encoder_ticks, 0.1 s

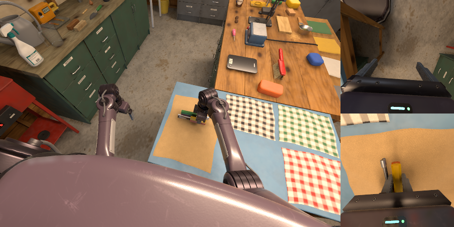R joints 22 -7 -18 68 -22 -91 -48, 527 -39 921, 0 0 -100, -100 2 0, 24. L joints 2 1 25 94 -2 -96 -23, 433 387 927, 0 0 -100, 0 100 0, 110. Torso joints 916. Base. Camera 121 20 1611, 50 14 -86, 27 -96 0
2294,1965,1848,2821,1803,1016,1497,24,2076,2058,2329,3116,2029,951,1786,110,916,0,0,2048

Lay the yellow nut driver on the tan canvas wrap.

2294,1965,1848,2821,1803,1015,1497,39,2076,2058,2329,3116,2029,951,1786,110,916,0,0,2048
